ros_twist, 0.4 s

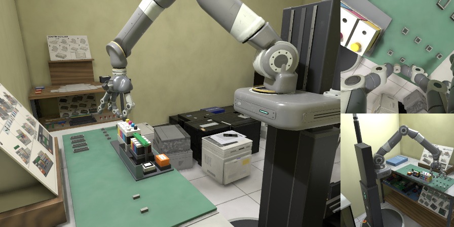R 538 -386 111, 4 -4 -100, 63 -77 5, 12, tips 0 -19 176, 30 105 171, 0 16 178, -30 105 171. Camera 650 627 394, -31 -91 -28, -94 33 -3

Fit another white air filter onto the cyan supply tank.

twist: {linear: {x: 0.006, y: 0.238, z: 0.080}, angular: {x: 0.05, y: 0.05, z: 0.22}}
gripper: {position: 0.000}
thumb: {thumb_x: 0.000, thumb_y: 0.000, thumb_z: 0.000}
index: {index_x: 0.000, index_y: -0.014, index_z: 0.006}
middle: {middle_x: 0.000, middle_y: 0.000, middle_z: 0.000}
ring: {ring_x: 0.000, ring_y: -0.016, ring_z: 0.007}
